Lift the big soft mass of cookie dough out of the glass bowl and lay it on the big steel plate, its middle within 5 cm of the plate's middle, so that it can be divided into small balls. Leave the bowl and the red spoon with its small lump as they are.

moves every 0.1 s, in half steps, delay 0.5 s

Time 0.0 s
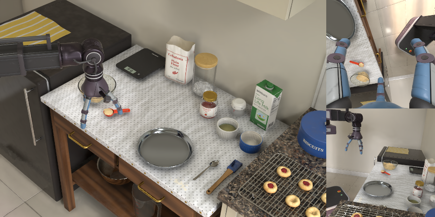C540 R450776578500600500400500495142t500418647i571541647m429541647e426715573

hold
R498500509501504498500t500506500i495497500m505497500
R498500523503508497500t500512500i490494500m510494500
R495500545509516494500t500511500i490494500m510494500
R494498566512526489500t500509499i491495499m509495499
R493496584517532485500t500506500i491495500m509495500
R492494597519538485500t500505500i492495500m508495500
R491492601521538486500t500506500i496498500m504498500
R492490603524540488500i500500499m500500499
R490488604526540487500t500503501i490494500m510494500
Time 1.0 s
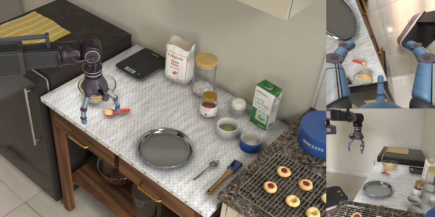C540 R450776585504600504400504504121t500431647i559534647m441534647e423715576

R490486604526540487500t500498500i499499500m501499500
R490484604526538489500t500501500i499499500m501499500
R492482605527538491500t500502499i503502500m497502500
R492482605529536492500
R492480605531536492500
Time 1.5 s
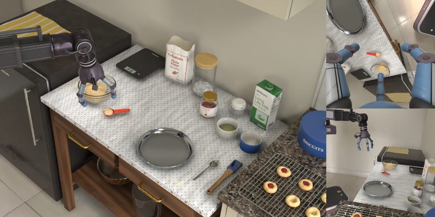C540 R449775604515598514405511530106t500439647i553530646m448530646e416715586

R492478603531536492500
R492474603531536494500
R490472604534534495500
R490472604534534495500
R490470604534534497500
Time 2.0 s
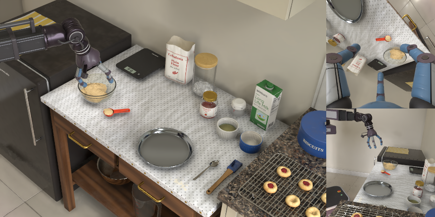C540 R447772627528592527418509557101t500441646i550529647m450529647e408715598

R492468605534532497500
R492466605537530499500
R492466605539530498500
R491466600537528501500
R492466595535526499500
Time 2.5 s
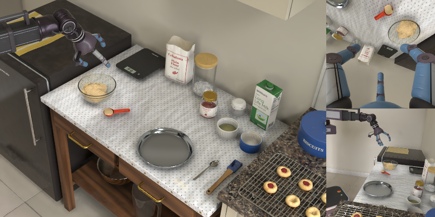C540 R446766650541583538437496577101t500441646i551529647m449529647e400715611

R494470580531520500500
R495476561523516500500
R498484538515510500500
R499490519508504500500
hold
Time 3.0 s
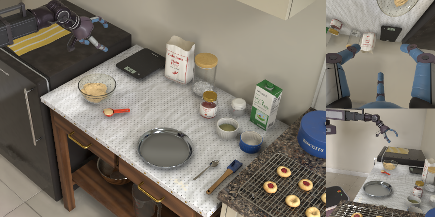C540 R444759672551571548455474586101t500441646i551529647m449529647e394715625

hold
hold
R500502500
R500508500
R500518500e500518500
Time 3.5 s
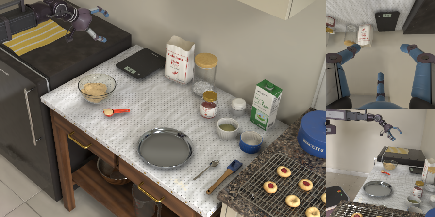C540 R444755683556565552463463585101t500441646i551529647m449529647e391715633

R500532500e500530500
R500544500e500544500
R500558500e502552501
R500568500e503556505
R500570500e503556505
R500568500e503556503
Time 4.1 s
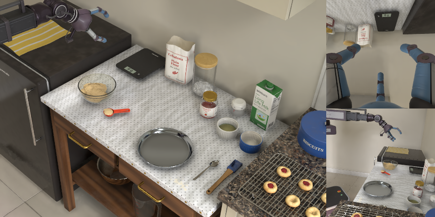C540 R444756683556564553463462585101t500441646i551529647m449529647e391717633

R500564500e501556502
R500562500e500556500
R500564500e501556502
R500564500e500556500
R500562500e500556500
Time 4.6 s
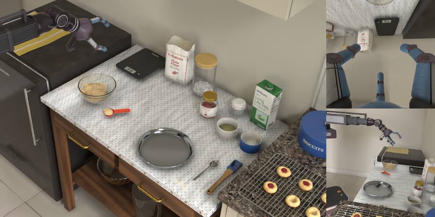C540 R444768683555565552464463585101t500441646i551529647m449529647e392729634

R500562500e500556500
R500564500e500556500
R500562500e500556500
R500564500e501556502
R500562500e500556500
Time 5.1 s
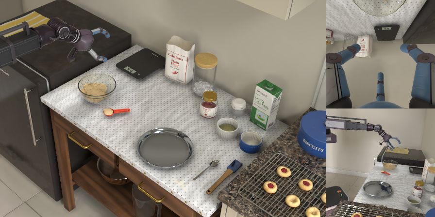C540 R444781683555566552464463585101t500441646i551529647m449529647e392742634

R500560500e498556501
R500552500e495556497
R500540500e495546497
R500524500e497528497
R500510500
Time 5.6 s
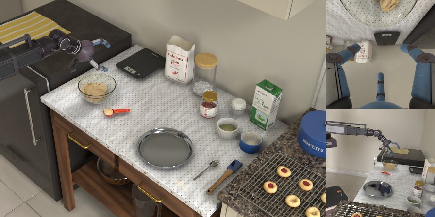C540 R444793683555566552464463585101t500441646i551529647m449529647e392754634

hold
hold
R498508499497500505500
R495518497492500510500
R494534493487498520500
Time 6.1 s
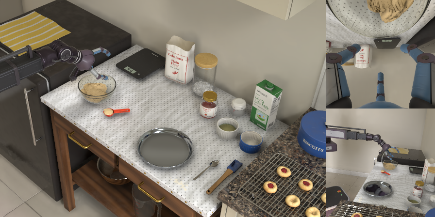C540 R444802683556564553463462585101t500441646i551529647m449529647e391763633

R492544492482498525500
R492552492480498532500
R492552492476498535500
R492550492475496538500
R492548492475496538500
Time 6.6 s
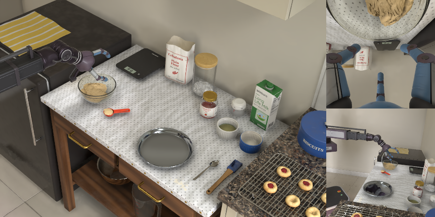C540 R443804682553567551464463586101t500441646i551529647m449529647e392763633

R492542494475496540500
R494536493475496540500
R494530493475496540500
R494524493475496538500
R495518495475496538500
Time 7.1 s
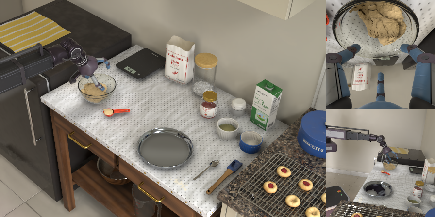C540 R441815680534585540471469591102t500441646i551529647m449529647e400763638

R497512497475496538500
R499506498476498535500
R500500500478498533500
R500496500482498525500
R500496500489498520500
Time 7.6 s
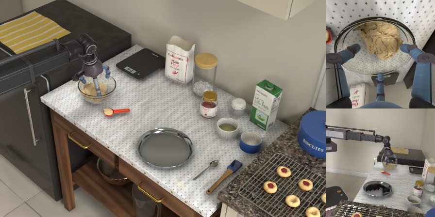C540 R438823678504598522476480595102t500441646i551529647m449529647e417763648

hold
R500498500497500505500
hold
hold
hold
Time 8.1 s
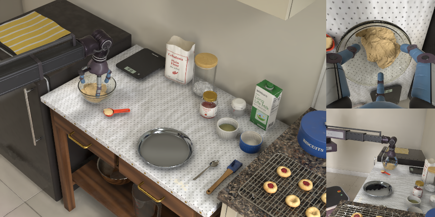C540 R438823677484598507478489597102t500441646i551529647m449529647e428763656

R500502500
R500510500e500510500
R500526500e500526500
R500538500e500538500
R500542500e500542500
R500530500e500532500
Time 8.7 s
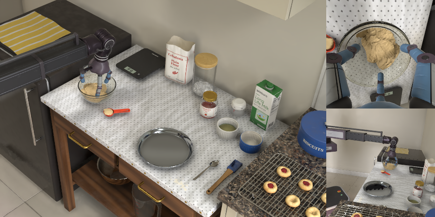C540 R437823677480598506478490597102t500441646i551529647m449529647e431763658

hold
Rm498501500
Ri501501500
Ri502501500m497501500
Rt500499501
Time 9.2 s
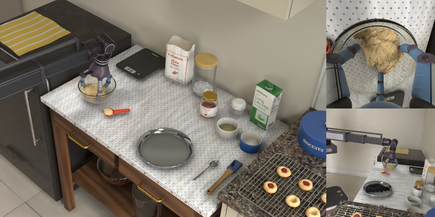C540 R437829677480598506478490597101t500441646i550529647m450529647e430768658

Rt500498501m496501499
R501502502499500496500t500503500i498499500m501499499
R502506501496500486500t500504500i496498500m503498500
R506510500491500475500m504498500
R508510500489500468500t500503500i496498500m504497500
R510506499489500468500t500502500i500499500m503498500
R510504499494500477500
R506502500t500502500i499500500
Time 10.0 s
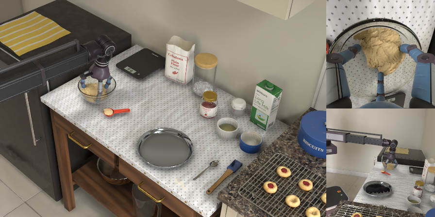C540 R438830677480598506478490597097t500443647i550529647m452528647e431770657

Rt500502500i492496501m505496500
R502502501497500495500t500508499i484491500m512492498
Rt500513498i477487498m519488496
Rt500512498i478487498
Rt500494501i495498501m493506501
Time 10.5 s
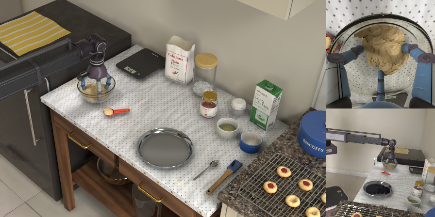C540 R439831677498600501476499597091t500449647i552530646m458525647e422770659

Ri496500500m488510501
Rt500500501m502502501
R500502500t500511499i490495499m513494498
R498502501t500516497i484491498m520489496
R498500501t500515497i478488497m522488494
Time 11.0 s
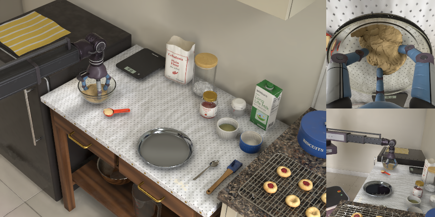C540 R439831677499600500476500597069t500461645i545524646m466517645e422770660

Ri480489497m519491495
Rt500491502i491496500m497505501
Rt500487503i492497501m493509502
Ri491497501m492510502
Ri489495500m496508501
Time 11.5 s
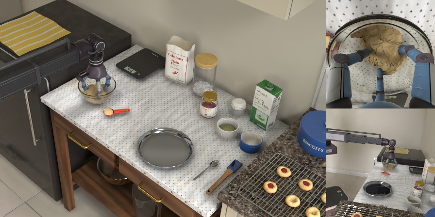C540 R439831677500600500476500597066t500466645i544524646m466517646e421770660

Rt500501500i495498500m500504501
R504504501t500504499i494497499m507498499
R504510501t500508499i490494498m512494498e500510500
R502518501t500507499e500516500
R502516501i490495499e500516500
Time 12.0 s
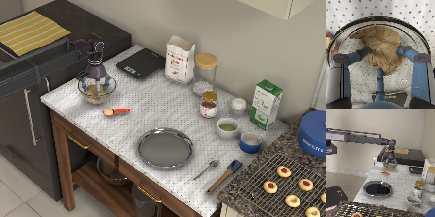C540 R439831677500600500476500597071t500460647i541523647m462521647e421770660

Rt500503500i492496500m506498500
Rt500501500i494497500m504500500
R502504501i495498500
Rt500499500i496498500m502501501
Rt500499501m501501501
Ri496499500
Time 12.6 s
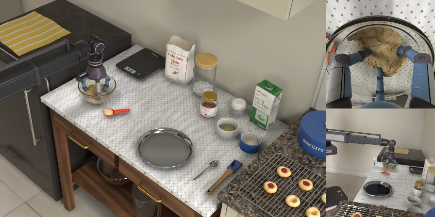C540 R439833677500600500476500597062t500466646i540523646m467517645e421772660

Rt500499501m501501501
Ri497499500
Rt500502500i492496500m505499500
Rt500507498i486493498m511496498
Rt500512497i480489497m517492496
Ri480489496
Rt500511497i480489496m516493496
Rt500511497m516493496
Ri481490496m515493495
Rt500510497m515494495
Rt500510497i481490495m515494495
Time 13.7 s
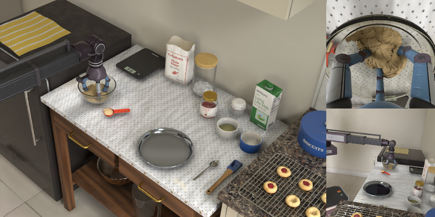C540 R439834677499600500476500597059t500468645i539522646m469516645e421772660

Rt500510497
Ri481490495
Rt500510497
R502504499
R502508499i482489495m514494495
R502510499t500509497
Rm514494496
hold
Ri484490496
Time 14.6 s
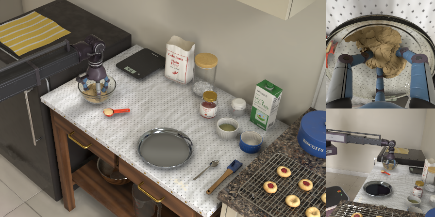C540 R439834677500600499476501597047t500473645i534520646m475512645e421772660

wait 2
Rt500508498
hold
R502498501i485491496
R502484501m512495496e501482498
R502464501t500508498e501464498
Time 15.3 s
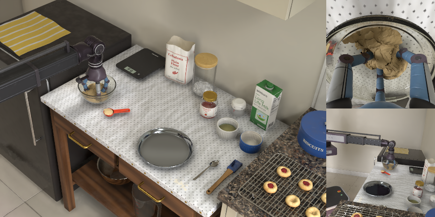C540 R439835677500600500476501597041t500476644i531518645m478511643e421773660

R502444499i485491496m512495496e501450498
R499430498t500509497i485491495m512494496e501442498
R500428500t500509497i485491495m512494496e502442499
R500430500t500510497i485491495m513494495e502442499
R500434500i485491495e502444499
R500446500t500510497i484491495m513494495e502448499
Rt500511496
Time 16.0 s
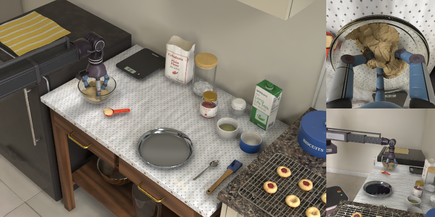C540 R439829677500600499476501597037t500477645i529517645m479510644e421769660

Rm513494495
Rt500511496i484491494m513494494
Rm514494494
Rt500511496
Ri484491494
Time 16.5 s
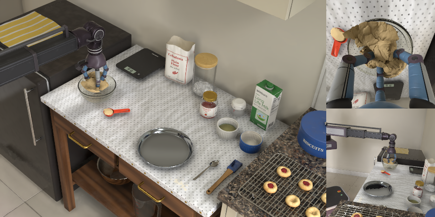C540 R439817677500600499476501597034t500478645i527515646m481509645e421756660

Rm513494494
R500498500503500497500i485491494m512494495
R500498500507500494500
R499498498513500486500t500508497i487492495m511495496
R498494499521500478500
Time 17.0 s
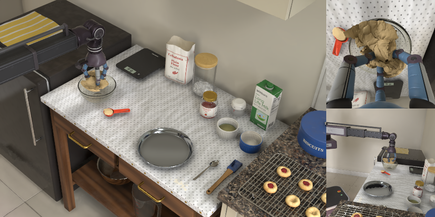C540 R439816677500600499476501597030t500480645i526515646m483509645e421754660

R498490499526500473500
R498482499531500469500
R499476498533500467500
R499470496532500465500
R501464496532500465500
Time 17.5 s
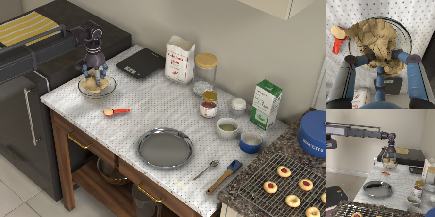C540 R439816677505600504476497597028t500481645i525514646m483508645e419754658

R501458496532502465500t500508497
R504452493532502465500
R507446488532502465500
R521442470531504467500t500508497
R540442448529510468500
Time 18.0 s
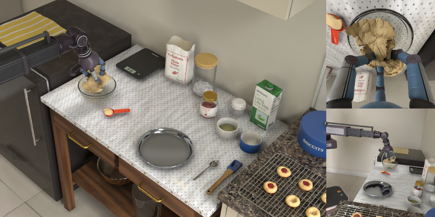C540 R440811677528592526474481595027t500481645i525513646m484508645e406754646

R559450427522514474500
R572464411516518481500
R578478403510518489500t500508497
R583488400505520495500i487494496
R585494399501520498500
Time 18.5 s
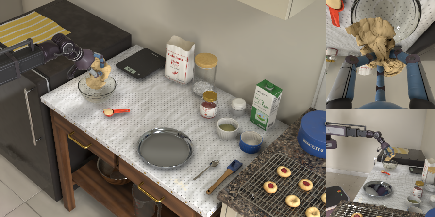C540 R443800675550574545469467589026t500482646i524512646m485508645e394754632

R588500401500520500500
R588502402500518500500t500508496i487494495m510495495
R588504402499518502500
R588508402499520504500
R588510402497520505500t500508497m510495496
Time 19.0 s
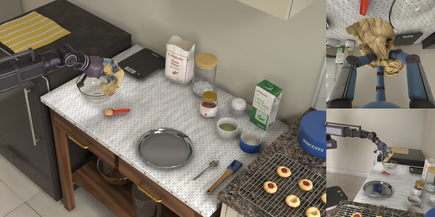C540 R459793655563564544476462589024t500483646i523512646m485508645e398754616

R588514402496520507500
R586518403494518510500
R587524405493518514500i487494495m510495495
R587530405493516520500t500508496
R584538410491516527500
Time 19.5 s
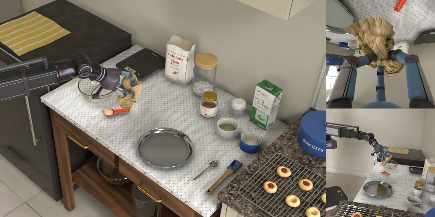C540 R480795632568566534491462592022t500484645i522511646m486507645e416754601

R581546415490516534500
R570550428487514538500
R560550439486510543500t500508497
R546546453487508545500
R536540466487506545500
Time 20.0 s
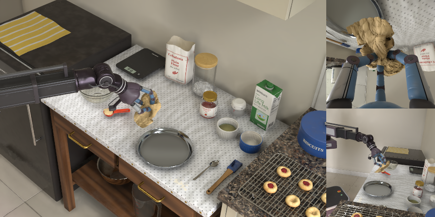C540 R497799613564573523505466594021t500484645i521511646m486507645e432754592

R527534476487504545500m510495495
R520528482489504544500
R515522488489502544500
R514516490490502542500
R511508493491502536500t500508497
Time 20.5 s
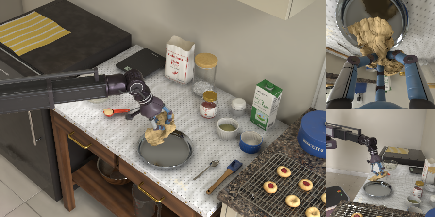C540 R511811598538592510523480595019t500486645i520510646m487507645e463754586

R509504494494502526500
R505500497496500518500i489494495m510494495
hold
hold
Rt500507497i490495496m509495496
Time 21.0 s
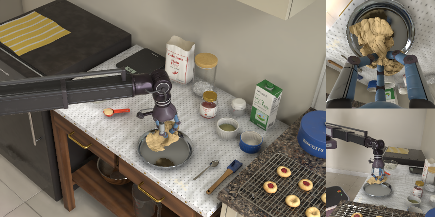C540 R514816595508600502528496596018t500486645i520511646m487507645e485754589

Rt500506497
Ri491496496m508496496
R500500500t500505498i492496497m507496497
R498510501i493496497e500512500
R498528501t500504498m506497497e500528500
R500548500i493497497m506497497e500544500
R500562500t500504498i494497498m505497498e500554500
R500568500e500556500
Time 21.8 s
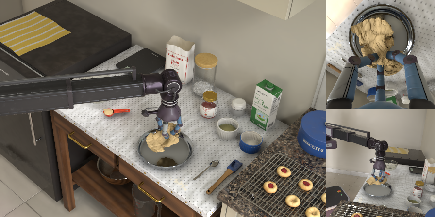C540 R514816595500600500529500596018t500486646i519511646m487507646e490754589

R500566500i495497498m505498498e500556500
R500558500t500503499e500556500
R500542500i495498498m505498498e500544500
Rm504498498e500526500
Ri496498499
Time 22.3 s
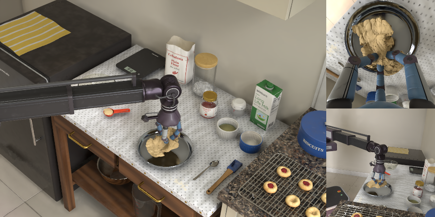C540 R514823595500600500529500596019t500486646i520511646m486507646e490760589

Ri496497499m505498498
R500502500t500503499i494496498m506497498
hold
hold
R500504500t500501499i496497498m504499498
